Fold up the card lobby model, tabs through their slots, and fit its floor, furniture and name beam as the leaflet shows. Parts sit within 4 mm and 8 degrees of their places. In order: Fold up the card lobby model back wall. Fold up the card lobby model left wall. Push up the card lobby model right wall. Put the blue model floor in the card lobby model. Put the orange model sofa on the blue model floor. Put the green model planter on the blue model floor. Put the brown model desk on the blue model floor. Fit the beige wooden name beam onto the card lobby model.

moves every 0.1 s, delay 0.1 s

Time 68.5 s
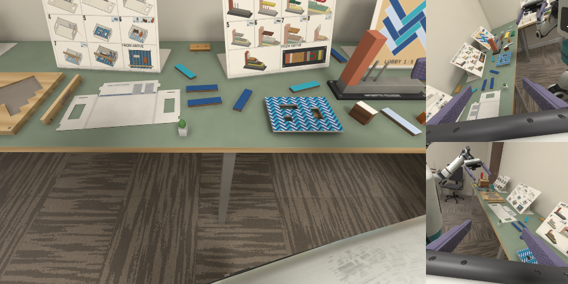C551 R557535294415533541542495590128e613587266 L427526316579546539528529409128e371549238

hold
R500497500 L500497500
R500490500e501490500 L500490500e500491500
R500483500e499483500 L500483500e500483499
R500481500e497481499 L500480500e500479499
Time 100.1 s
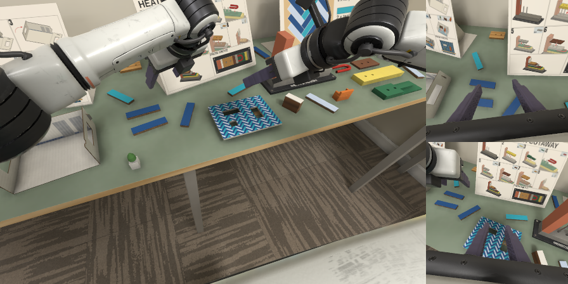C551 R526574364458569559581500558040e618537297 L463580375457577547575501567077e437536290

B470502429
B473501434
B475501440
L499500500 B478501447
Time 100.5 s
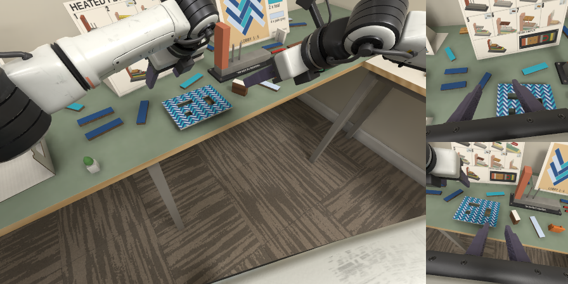C551 R526574364458569559581500558040e619537296 L463580375457577547575501567077e437536290

B482501456
R499500501 B486501466
R498500501 L498501501 B490500477
R498500500 B495500488
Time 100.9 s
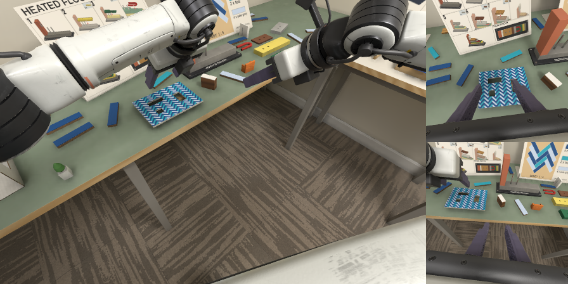C551 R526574364458569559581500558040e620537293 L463580375457577548575500567077e438536290

L498501500
R499501501
hold
hold
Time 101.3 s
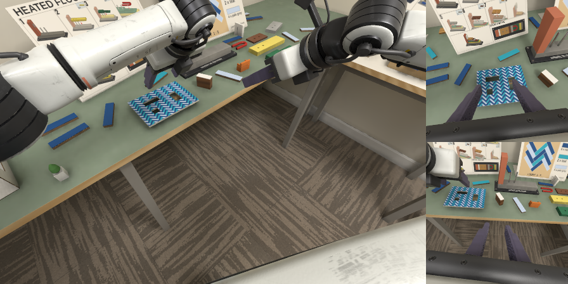C551 R525574364458569559581500558040e621537292 L462580375457577548575500567077e439536290

hold
hold
L501511500
L503522500
L505531501500501500500
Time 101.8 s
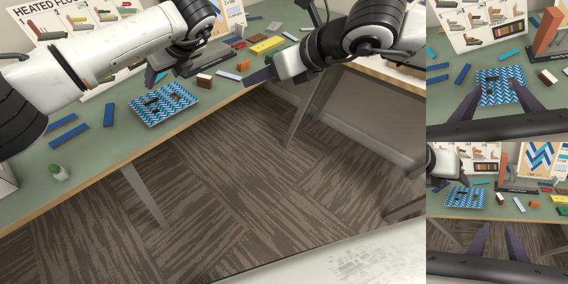C551 R525574364458569559581500558040e621537292 L463582375457577548575500567077e439537290

L505533501
L504527500
L502518500
L501509500
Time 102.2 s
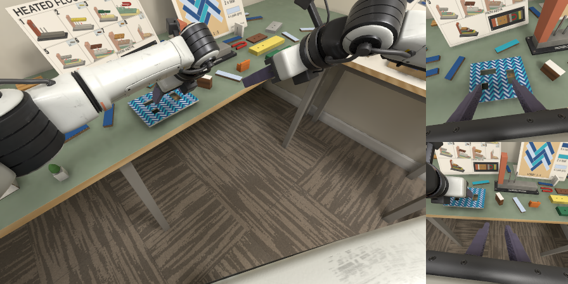C551 R525574364458569559581500558040e621537292 L464595375458577548575500566077e440544289

hold
hold
hold
L495507506
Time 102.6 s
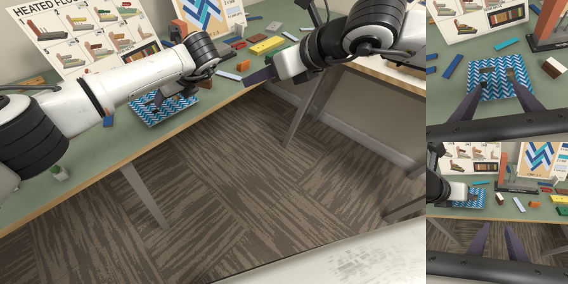C551 R525574364458569559581500558040e621537292 L465598375458577548575500566077e440545289

L490514511
L489517512
L491516511501500500500
L492515509
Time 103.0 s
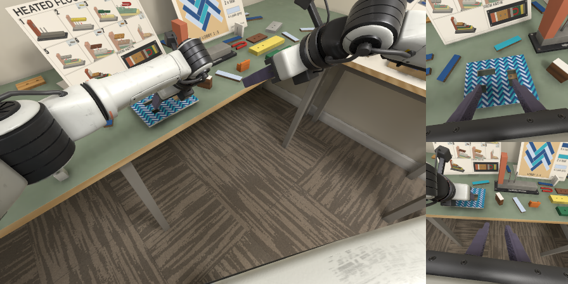C551 R525574364458569559582500558040e621537292 L461603379457577548575500566077e442547289

L493512508
L496507505
hold
hold
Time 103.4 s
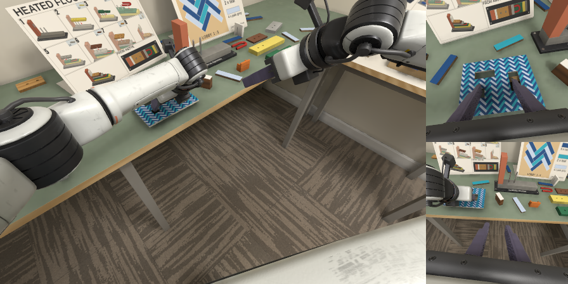C551 R525574364458569559581500558040e621537292 L459608382458577548575500566077e443549289

hold
L499500500500500500460
L500500500500500500460
L500500500500500500460
hold
L500500500500500500460
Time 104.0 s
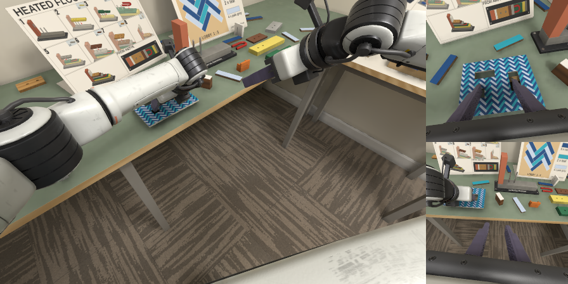C551 R525574364458569559581500558040e621537292 L458608382458577548575500566076e443549289

L500500500500500500490
L500498499500500500490
L498485498499499500490
L494471495499499501500
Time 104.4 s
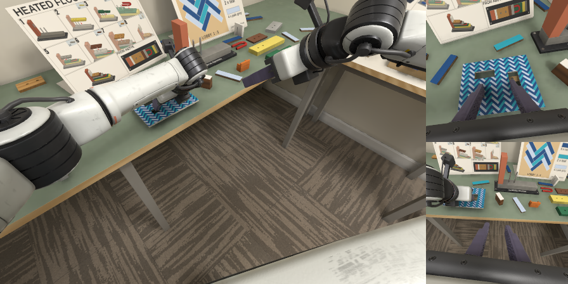C551 R525574364458569559581500558040e621537292 L458607382457577548575500566066e443549289

L484467485499499502500
L474471475498499502500
L467475469
L465477467498498501500
